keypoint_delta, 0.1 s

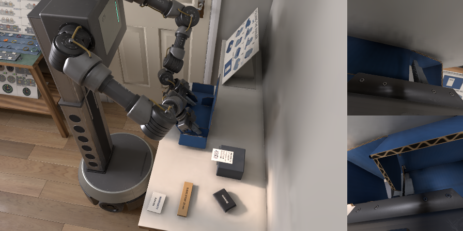R 122 1115 856, 65 75 -13, 20 0 98, 2. L 109 1129 1072, 72 68 -15, 21 0 98, 38. Base. Camera 1156, 0 76 65, 100 0 0

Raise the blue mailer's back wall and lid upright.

R502506501497504507494504498 L509502500507491497507490497 B500500500
